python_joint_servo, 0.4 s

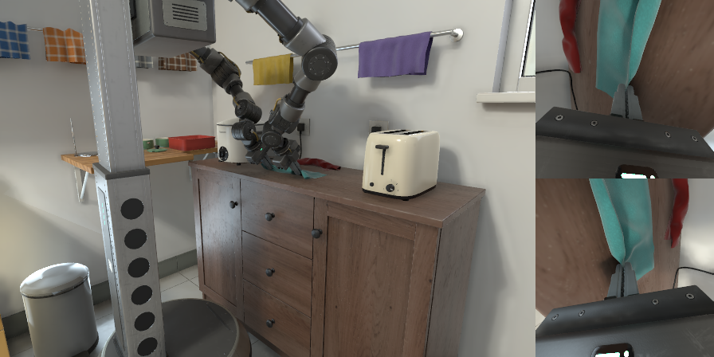R joints 57 15 -130 85 3 -60 30, 501 -106 827, 67 9 -74, 74 10 67, 2. L joints 57 -4 -128 75 -45 -65 86, 479 47 827, 66 9 -74, -74 -10 -67, 2. Torso joints 944. Base. Camera -315 -1018 1080, 58 79 -23, 80 -59 -1
right.servo_j([0.988, 0.267, -2.266, 1.479, 0.045, -1.043, 0.532])
right.gripper.move(0.002)
left.servo_j([0.995, -0.062, -2.238, 1.301, -0.781, -1.135, 1.508])
left.gripper.move(0.002)
torso.move(0.944)
base.move(0.000, 0.000, 0.000)

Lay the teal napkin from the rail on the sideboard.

right.servo_j([0.993, 0.271, -2.250, 1.481, 0.027, -1.038, 0.533])
right.gripper.move(0.022)
left.servo_j([1.005, -0.057, -2.231, 1.306, -0.785, -1.128, 1.504])
left.gripper.move(0.022)
